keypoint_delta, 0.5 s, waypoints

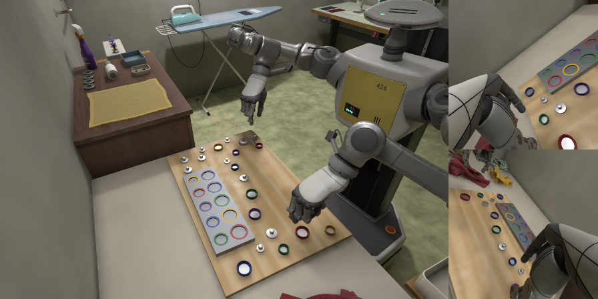R 77 529 838, 0 100 0, -58 0 -82, 28, tips 13 19 134, 16 79 135, 7 47 80, -10 44 71. L 166 563 430, 0 100 0, 92 0 40, 30, tips 13 -18 134, 16 -80 136, 7 -47 80, -11 -44 72. Base. Camera 713, -4 62 78, 100 7 0

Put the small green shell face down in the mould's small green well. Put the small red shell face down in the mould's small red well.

R511569528493499499512499499t500504500i500500500m500500500r500500499 L471548491493500495501499505t501497500i500502500m500500499r500500499 B500500500
